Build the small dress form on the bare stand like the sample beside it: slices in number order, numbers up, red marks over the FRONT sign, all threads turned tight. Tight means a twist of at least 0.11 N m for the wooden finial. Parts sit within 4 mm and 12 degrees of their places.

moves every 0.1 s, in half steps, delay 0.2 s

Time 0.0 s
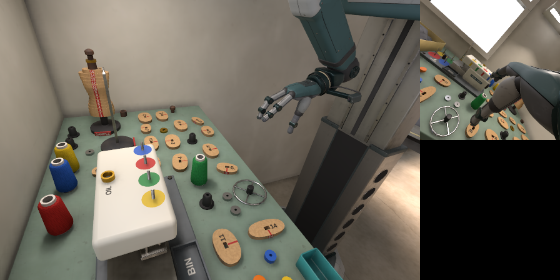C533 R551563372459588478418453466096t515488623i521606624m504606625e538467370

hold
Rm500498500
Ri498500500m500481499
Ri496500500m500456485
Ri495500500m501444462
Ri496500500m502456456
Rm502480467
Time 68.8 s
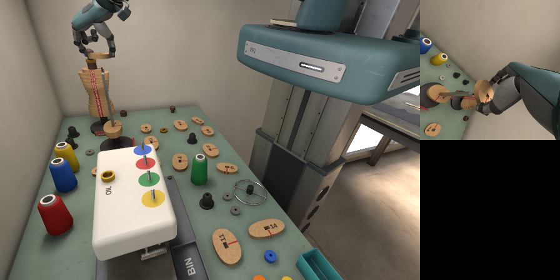C533 R424535409493592540402501480035t516511624i515578626m506544564e501411384

hold
R500500500
hold
R500502500500500500500t499507500
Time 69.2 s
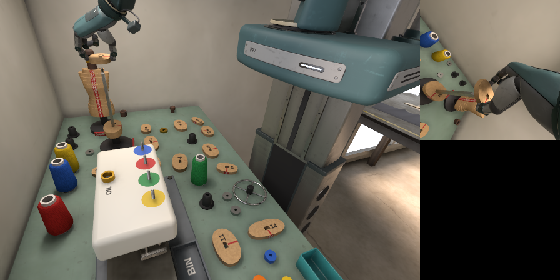C533 R425537408485587547404500471035t516511624i515578626m506544564e500412383

R498514500
R496526500502498500500
R496530500
R496526500
R500524500
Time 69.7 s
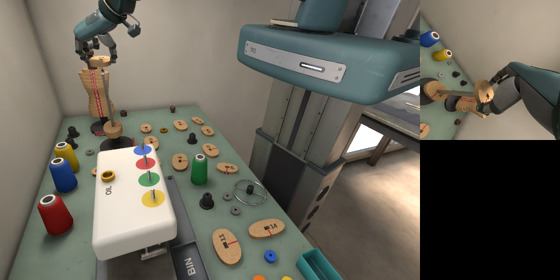C533 R424540408485587547405500470035t515511625i515578626m506544564e497414384

R500524500
R500526500
R500528500
R500540498
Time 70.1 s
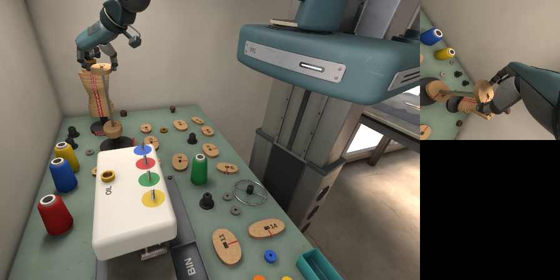C533 R424545408485587547405500470035t515511625i515578626m506544564e493417385

R500558500
R500582500
R500602500
R500612500
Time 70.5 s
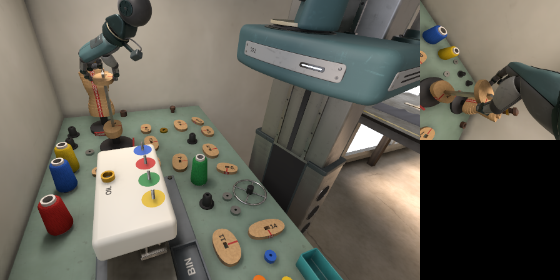C533 R424554408485587547405500470035t515511625i515578626m506544564e487423387

R500614500
R500606498
R500594498
R500568498
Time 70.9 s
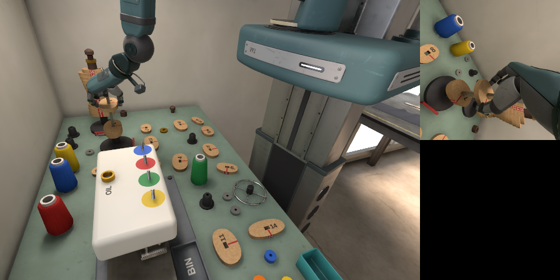C533 R424576408485587547405500470035t515511625i515578626m506544564e474442390

R500540498t500505499i500495499
R500516498t500502500i500498500
Rt500499500i500501500
Rt500497500i500503500
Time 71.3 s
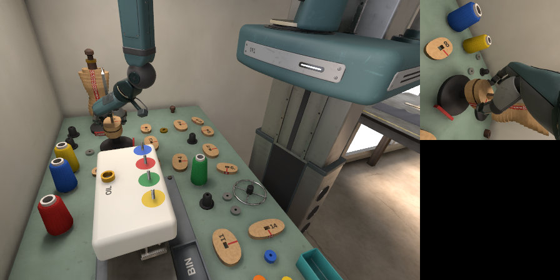C533 R424591408485587547405500470035t515511625i515578626m506544564e469456392

R500500500t500495500i500505500
Rt500493500i500509500m500499505
Rt500497500i500507500m500500506
Ri500504500m500500506
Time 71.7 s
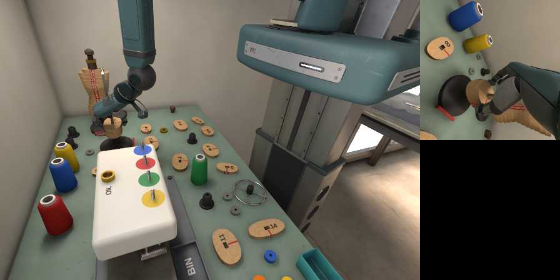C533 R424592408485587547405500470041t515508624i515582626m506544564e469457392

Rt500502500m500500506
Rt500501500
hold
Ri500499500
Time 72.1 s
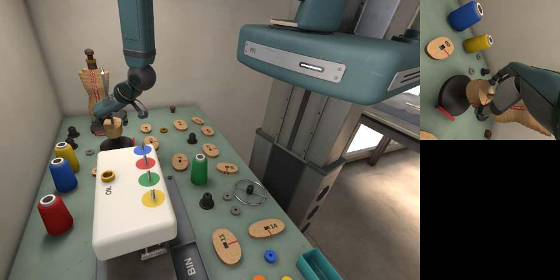C533 R424592408485587547405500470045t515506624i515588626m506544572e469457392

Rm500500501
R502498498
R507484491500498500500
R515472483i500501500
R534472481498500500500t500504500i500497500m500500499
R551482484496504500500t500501500i500499500m500500501
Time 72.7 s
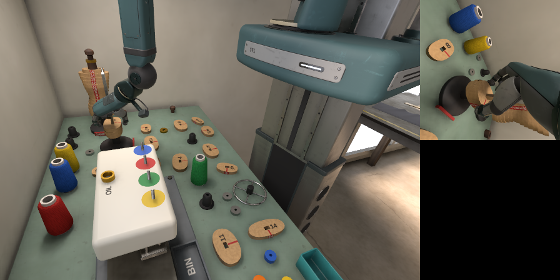C533 R425590406484587547405500469045t515506624i515587626m506544574e469456391

R563492489494506500500t500503500i500498500m500500499
R571500492492510497500t500499500i500501500m500500501
R587510495488516497500
R598518498486520497500t500499500
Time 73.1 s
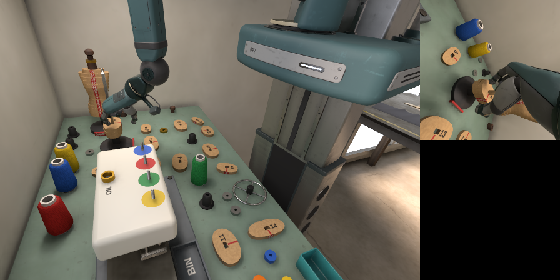C533 R436587403486588545404499472042t515508624i515586626m506544574e471451391

R590516499488518497500
R568512500492514497500
R538506501496508498500
hold
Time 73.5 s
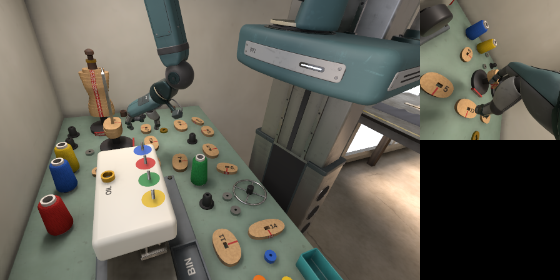C533 R455590402493592538401499484043t515507624i515586626m506544575e471453394

hold
R500500500500500500500
R500500500
B500500501
B496500511
B489500529
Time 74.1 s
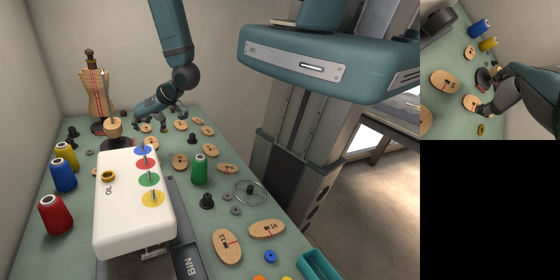C533 R458590402494593537401499487043t515507624i515586626m506544575e471454396

R500500500 B483499546
B481499552
B483499545
B489500528
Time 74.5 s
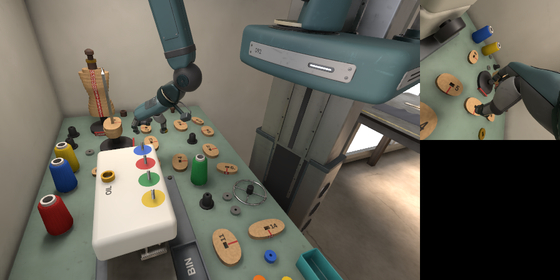C533 R460590397492593537402500480043t515507624i515586626m506544575e473454392

hold
hold
hold
hold
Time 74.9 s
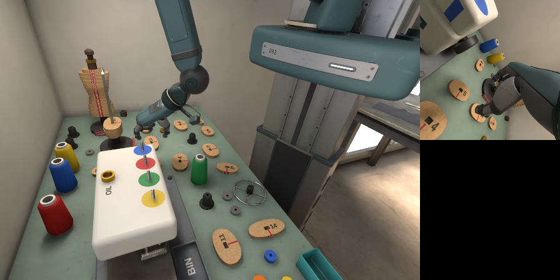C533 R463590391488593536404499471043t515507624i515586626m506544575e476454387

hold
hold
R500500500
hold
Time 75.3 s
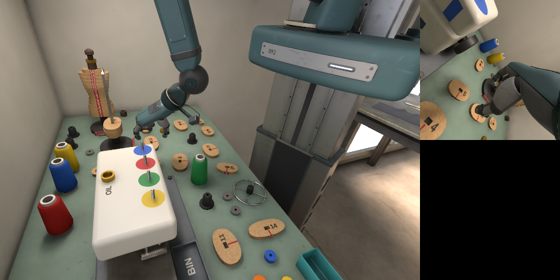C533 R462590391489593536404499471043t515507624i515586626m506544575e476454387

hold
R524518498498504500500
R550540496494508498500
R577560496492512497500
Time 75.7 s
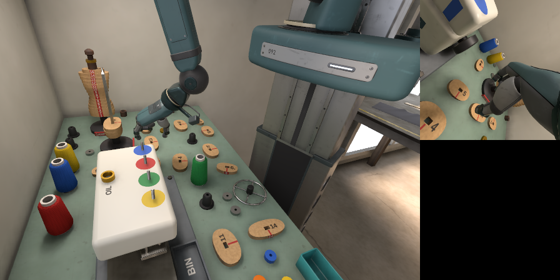C533 R463590391488593536404499471043t515507624i515586626m506544575e476454387

R589570497490514497500
R583566497492514497500
R560554497494512498500
R532530499
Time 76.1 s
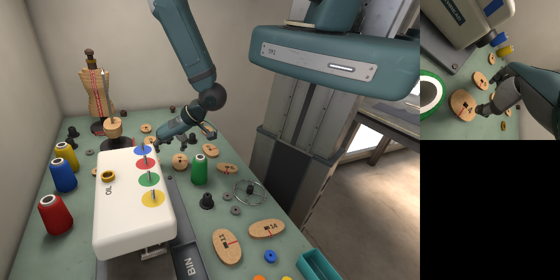C533 R479603390493595531402500480043t515507624i515587626m506544575e473470390

hold
R502500500500500500500
hold
R500502500
R500512500
R500524500t500504500i500497500
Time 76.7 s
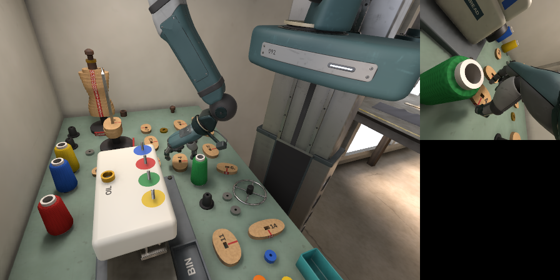C533 R485609389495595529401500484043t515507624i515587626m506544575e472481391

R500526500
R500522500t500504500i500497500
R500514498t500504500i500496500
hold
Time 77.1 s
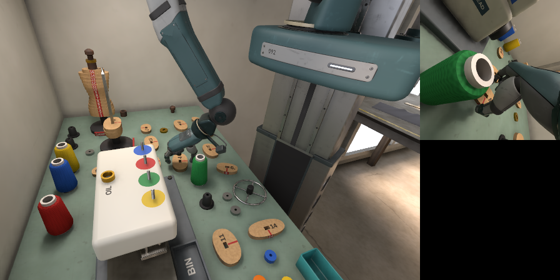C533 R485613389495595529401500484040t515510624i515585626m506544575e472485391

R500500500t500503500i500496500
Rt500503500i500495500
Rt500503500i500495500
Rt500499500i500498500
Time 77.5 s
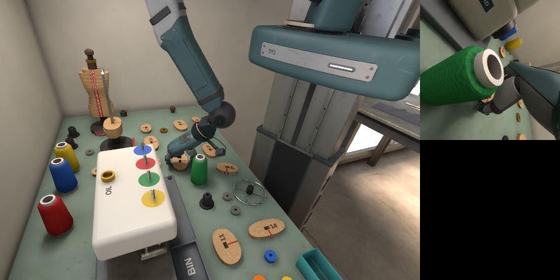C533 R485615389495595529401500484034t515513624i515581626m506544575e472486391

R500500500502498500500t500503499i500497499m500500499
R502500498508490501500t501507499i501494499m500500497
R502500496514482503500
R502494496514484503500t501507500i501493500m500500497
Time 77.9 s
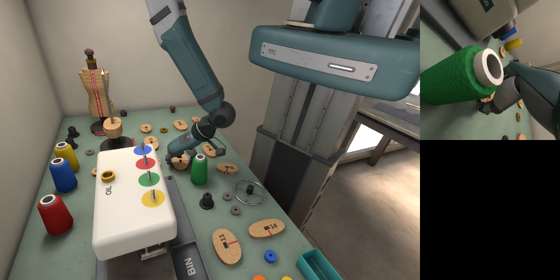C533 R485614389495595530401500483033t515513624i515578626m506544575e472486391

R498482500508492503500t500507500m500500497
R492460503i500493499m500500497
R482436504m500500497
R461412511502500500500
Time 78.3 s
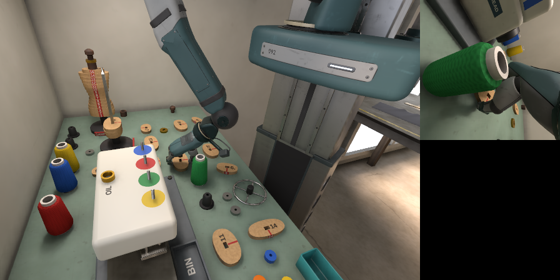C533 R485613389490593536404500473031t515515624i515578626m506544571e472487390

R440398519504498502500m500500497
R428394524504500502500
R423394528
R423392530504500500500m500501498
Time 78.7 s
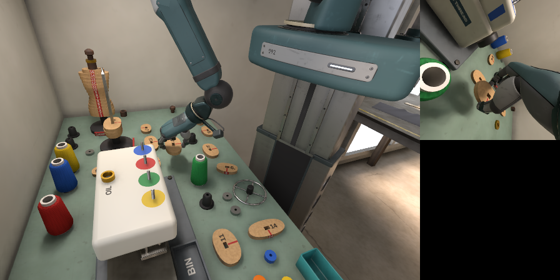C533 R477596391489592538404500473031t515514625i515577625m506544568e473466390

R425390530504500500500
R425390530
R423392530502500500500
R421394528502500500500
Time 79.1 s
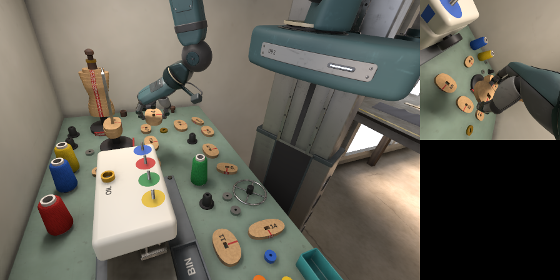C533 R461573397489591540404500473032t515514625i515577625m506545565e485436390

R418398525502498500500
R410406523504498500500
R404416522504496502500
R412436517
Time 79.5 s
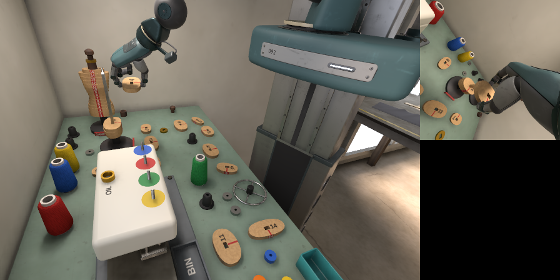C533 R445551403489590541404500473032t515514625i515577625m506545565e501417387

R431454510502498502500
R459476505
R486490501502498500500
R500500498
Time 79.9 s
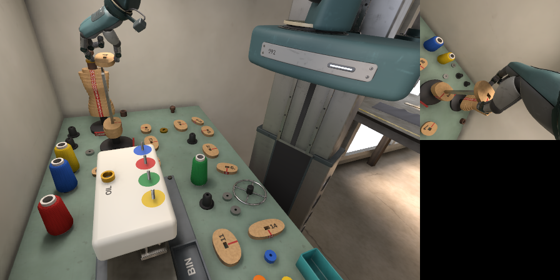C533 R427537407487590543404500471032t515514625i515577625m506545565e506413385

hold
hold
R500500500
R498510500498502500500
